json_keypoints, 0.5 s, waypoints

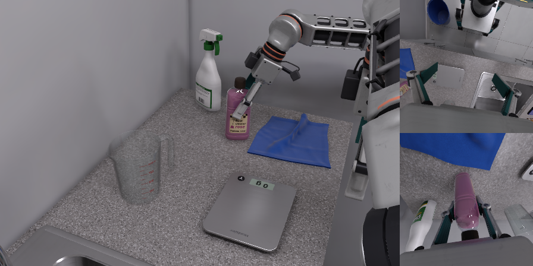R 748 -442 101, 41 18 -89, -41 91 0, 51. L 415 -56 263, 0 0 -100, 0 100 0, 144. Camera 450 510 660, 34 -77 -55, -91 -40 0
{"right": {"points": [699.2, -464.1, 208.3, 762.8, -474.5, 101.1, 734.0, -409.7, 101.1]}, "left": {"points": [415.0, -55.4, 382.8, 414.8, 26.4, 262.7, 415.2, -137.6, 262.9]}}

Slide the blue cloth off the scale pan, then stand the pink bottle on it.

{"right": {"points": [699.3, -463.9, 242.8, 761.1, -470.1, 135.7, 736.3, -414.1, 135.6]}, "left": {"points": [415.3, -55.6, 382.8, 415.1, 26.2, 262.7, 415.4, -137.8, 262.9]}}
